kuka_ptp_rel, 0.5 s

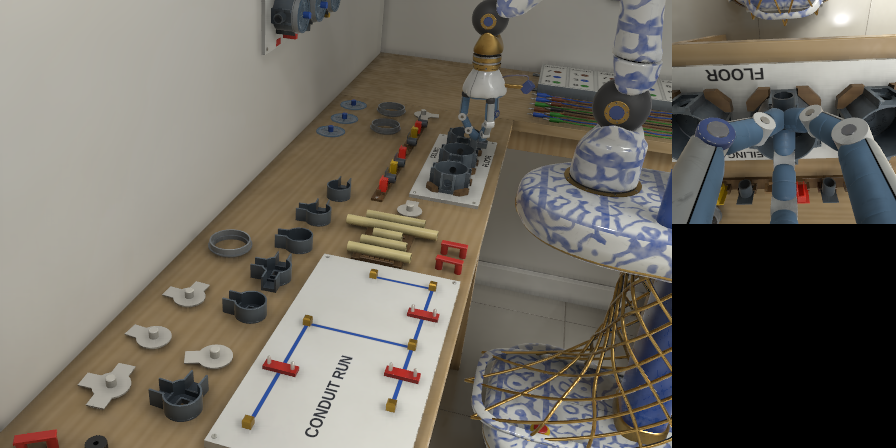R joints 13 -2 12 135 0 51 -58, 331 -5 92, -7 0 -100, 55 84 -4, 0, tips 0 -7 145, 6 3 145, -8 5 146. Torso joints 490. Base. Camera 255 1476 655, 22 -84 -49, -96 -28 5

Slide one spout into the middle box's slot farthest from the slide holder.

PTP_REL {A1 -0.14, A2 4.34, A3 -0.04, A4 -1.34, A5 -0.96, A6 0.16, A7 0.79}
GRIP(7.4)
SET_middle({middle_x 0.5, middle_y -1.0, middle_z -0.6})
